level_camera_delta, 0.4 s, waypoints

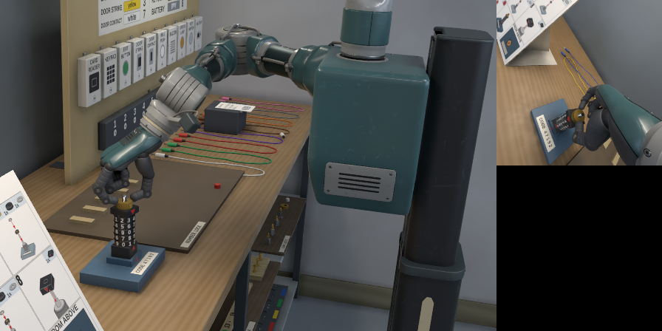R -190 474 1135, -1 100 -1, -92 -1 -40, 12, tips 12 28 106, 19 65 107, 7 45 63, -10 43 56, -22 41 51. Base. Camera 605, 2 32 95, 100 -6 0

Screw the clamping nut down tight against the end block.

R500505500501512499488t511525487i503479488m500500500r500500500l501499500 B500500500
